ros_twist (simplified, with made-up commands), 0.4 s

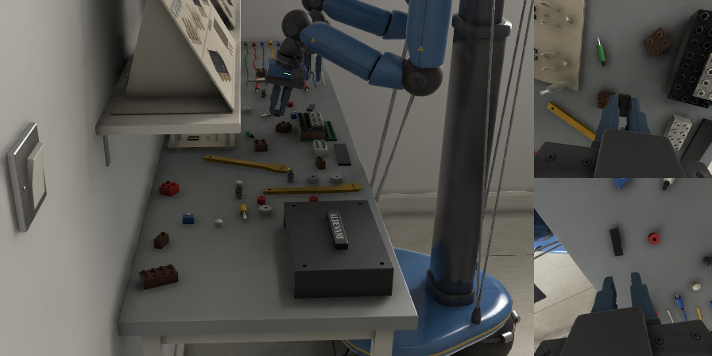R 280 -236 868, 0 0 -100, 96 -29 0, 22. L 401 63 876, 21 -9 -97, -98 -1 -21, 15. Base. Camera 501 1831 1505, -4 -91 -42, -100 4 -1

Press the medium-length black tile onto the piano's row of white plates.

right_twist: {linear: {x: 0.016, y: 0.064, z: -0.092}, angular: {x: -0.01, y: 0.00, z: 0.00}}
right_gripper: {position: 0.022}
left_twist: {linear: {x: -0.180, y: -0.073, z: -0.046}, angular: {x: 0.15, y: 0.37, z: 0.00}}
left_gripper: {position: 0.000}
cmd_vel: {linear: {x: 0.000, y: 0.000}, angular: {z: 0.000}}
